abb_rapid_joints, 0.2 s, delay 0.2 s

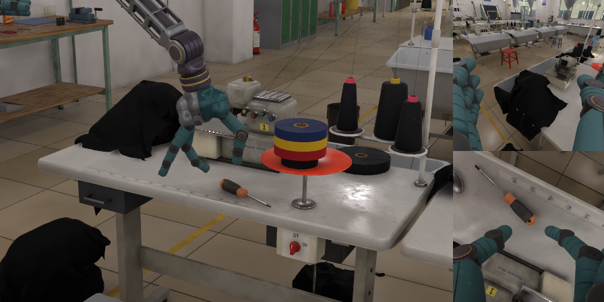R joints 10 76 -73 88 -86 -45 -38, 575 -779 93, 20 -20 -96, -37 89 -26, 69, tips 0 -50 232, 37 164 206, 0 47 235, -37 164 206. L joints 14 33 -6 137 -64 -68 88, 667 60 485, 70 -71 -12, -71 -70 3, 202, tips 0 120 232, 37 -117 234, 0 -117 234, -37 -117 234. Torso joints 242. Camera -1011 -1703 735, 82 47 -32, 50 -87 1
T_ROB_R: MoveAbsJ [9.5,76.1,-73.2,87.7,-86.4,-44.6,-38.2], vmax, fine, tool0;
T_ROB_R: g_MoveTo 68.8;
T_ROB_R: Set_thumb [0.0,-49.8,232.0];
T_ROB_R: Set_index [36.8,164.2,206.2];
T_ROB_R: Set_middle [0.0,47.3,234.5];
T_ROB_R: Set_ring [-36.8,164.2,206.2];
T_ROB_L: MoveAbsJ [13.7,33.3,-6.0,137.3,-64.3,-67.8,87.5], vmax, fine, tool0;
T_ROB_L: g_MoveTo 201.7;
T_ROB_L: Set_thumb [0.0,119.6,231.8];
T_ROB_L: Set_index [36.8,-116.9,234.5];
T_ROB_L: Set_middle [0.0,-116.9,234.5];
T_ROB_L: Set_ring [-36.8,-116.9,234.5];
Set_torso [241.8];

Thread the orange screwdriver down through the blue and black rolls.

T_ROB_R: MoveAbsJ [6.2,81.5,-78.2,83.9,-96.5,-44.1,-38.4], vmax, fine, tool0;
T_ROB_R: g_MoveTo 67.6;
T_ROB_R: Set_thumb [0.0,-49.3,232.0];
T_ROB_R: Set_index [36.9,164.0,206.1];
T_ROB_R: Set_middle [0.0,47.4,234.5];
T_ROB_R: Set_ring [-36.9,164.0,206.1];
T_ROB_L: MoveAbsJ [13.7,33.2,-6.0,137.3,-64.4,-67.8,87.7], vmax, fine, tool0;
Set_torso [240.7];
